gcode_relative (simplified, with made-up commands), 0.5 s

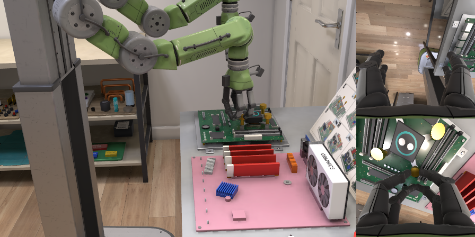R 446 0 69, 1 0 -100, 55 -84 0, 15, tips 18 -16 146, 18 15 146, -18 5 145, -18 -4 145. L 435 356 169, 0 0 -100, 13 -99 0, 126, tips 18 74 147, 18 -74 147, -18 -74 147, -18 74 147. Base. Camera 368 -1186 588, -8 91 -41, 100 7 -4

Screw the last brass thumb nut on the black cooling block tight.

T1 G91 G1 X0.5 Y18.3 Z-0.6 A1.4 B0.6 C-62.4 S0.0
